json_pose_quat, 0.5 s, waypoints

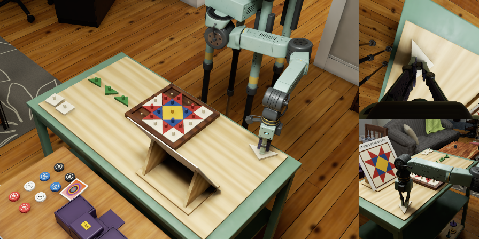R 508 463 863, 0 0 -100, 92 39 0, 11. Base. Camera 1541 945 2038, -54 -48 -69, -68 73 3
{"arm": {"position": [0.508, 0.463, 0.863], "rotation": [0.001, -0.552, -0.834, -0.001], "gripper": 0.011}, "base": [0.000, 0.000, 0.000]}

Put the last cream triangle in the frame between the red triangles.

{"arm": {"position": [0.508, 0.455, 0.903], "rotation": [0.001, -0.553, -0.833, -0.001], "gripper": 0.007}}
